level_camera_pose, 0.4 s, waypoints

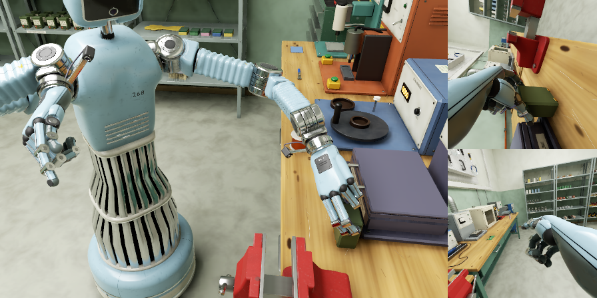R -250 366 491, 69 67 -26, -23 -14 -96, 0, tips 39 130 85, 30 175 121, 6 64 81, -9 60 80, -24 60 80. L 282 596 579, 62 78 -9, 13 1 99, 69, tips 16 -46 128, 25 -132 127, 7 -132 127, -9 -65 57, -22 -62 51. Camera 673, -1 58 82, 100 1 0
R438591373569567474477486404000t500500500i500500500m500500500r500500500l500500500 L570649395562578491513501599069t500500500i500500500m500500500r500500500l500500500

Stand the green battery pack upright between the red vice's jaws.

Rt496489501i501492506m500499489r500498484l503497476 L570648395562578491513501599054t501484501i499515500m500515499
